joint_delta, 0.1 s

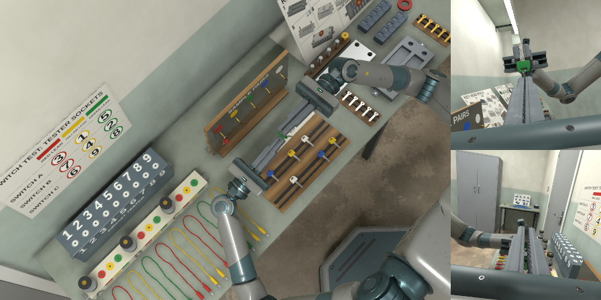R joints 45 28 -38 109 -70 48 137, 568 51 354, 0 100 0, 100 0 0, 6. L joints 28 33 -29 99 144 -57 -81, 568 68 293, -1 -94 33, -100 1 0, 1. Torso joints 748. Base. Camera 185 508 1813, 30 -19 -94, -71 -70 -8

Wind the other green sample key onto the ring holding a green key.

R499500500499500500499494 L449410571463509446469499 B500500500
